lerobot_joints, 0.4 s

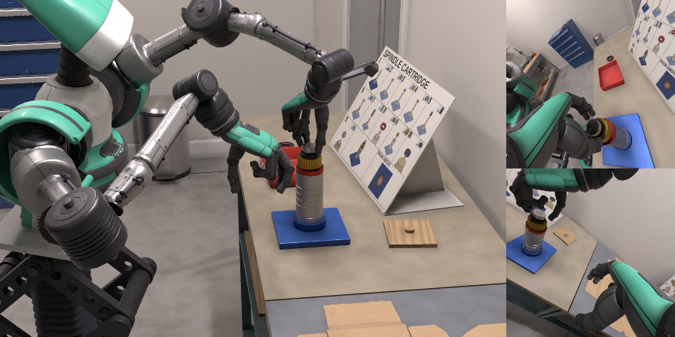R joints 94 62 -61 132 -105 90 -124, 430 -148 218, 0 0 -100, 98 19 0, 67, tips 15 6 125, 24 87 126, 6 87 126, -10 40 66, -21 39 60. L joints 132 0 -130 60 132 -115 166, 513 87 206, 1 0 -100, 58 -82 1, 42, tips 15 -18 124, 23 -75 126, 6 -75 126, -10 -40 66, -21 -39 59. Torso joints 232. Camera 600 -1528 875, -12 91 -41, 99 12 -2
{"right_j1.pos": 94.2, "right_j2.pos": 61.7, "right_j3.pos": -60.7, "right_j4.pos": 131.9, "right_j5.pos": -105.2, "right_j6.pos": 90.4, "right_j7.pos": -124.3, "right_grip.pos": 69, "right_thumb_x.pos": 15.3, "right_thumb_y.pos": 5.8, "right_thumb_z.pos": 124.6, "right_index_x.pos": 24.1, "right_index_y.pos": 87.5, "right_index_z.pos": 125.6, "right_middle_x.pos": 6.3, "right_middle_y.pos": 87.5, "right_middle_z.pos": 125.5, "right_ring_x.pos": -9.5, "right_ring_y.pos": 40.1, "right_ring_z.pos": 65.8, "right_little_x.pos": -21.4, "right_little_y.pos": 39.2, "right_little_z.pos": 60.0, "left_j1.pos": 132.4, "left_j2.pos": -0.1, "left_j3.pos": -130.5, "left_j4.pos": 59.7, "left_j5.pos": 131.6, "left_j6.pos": -115.4, "left_j7.pos": 166.2, "left_grip.pos": 44, "left_thumb_x.pos": 15.1, "left_thumb_y.pos": -18.4, "left_thumb_z.pos": 124.0, "left_index_x.pos": 23.3, "left_index_y.pos": -75.2, "left_index_z.pos": 125.8, "left_middle_x.pos": 6.4, "left_middle_y.pos": -75.1, "left_middle_z.pos": 125.6, "left_ring_x.pos": -9.8, "left_ring_y.pos": -40.0, "left_ring_z.pos": 65.8, "left_little_x.pos": -21.1, "left_little_y.pos": -39.2, "left_little_z.pos": 59.5, "t1.pos": 231.6}

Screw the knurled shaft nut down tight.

{"right_j1.pos": 94.0, "right_j2.pos": 61.8, "right_j3.pos": -60.7, "right_j4.pos": 131.9, "right_j5.pos": -105.3, "right_j6.pos": 90.2, "right_j7.pos": -124.3, "right_grip.pos": 70, "right_thumb_x.pos": 15.3, "right_thumb_y.pos": 5.8, "right_thumb_z.pos": 124.7, "right_index_x.pos": 24.0, "right_index_y.pos": 87.6, "right_index_z.pos": 125.6, "right_middle_x.pos": 6.3, "right_middle_y.pos": 86.9, "right_middle_z.pos": 125.5, "right_ring_x.pos": -9.6, "right_ring_y.pos": 40.2, "right_ring_z.pos": 65.3, "right_little_x.pos": -21.2, "right_little_y.pos": 39.2, "right_little_z.pos": 60.0, "left_j1.pos": 132.6, "left_j2.pos": -0.5, "left_j3.pos": -131.1, "left_j4.pos": 59.1, "left_j5.pos": 132.6, "left_j6.pos": -115.3, "left_j7.pos": 166.6, "left_grip.pos": 44, "left_thumb_x.pos": 14.9, "left_thumb_y.pos": -18.4, "left_thumb_z.pos": 124.0, "left_index_x.pos": 23.2, "left_index_y.pos": -75.1, "left_index_z.pos": 125.8, "left_middle_x.pos": 6.3, "left_middle_y.pos": -75.2, "left_middle_z.pos": 125.6, "left_ring_x.pos": -9.9, "left_ring_y.pos": -39.9, "left_ring_z.pos": 65.8, "left_little_x.pos": -21.6, "left_little_y.pos": -39.3, "left_little_z.pos": 58.7, "t1.pos": 232.1}
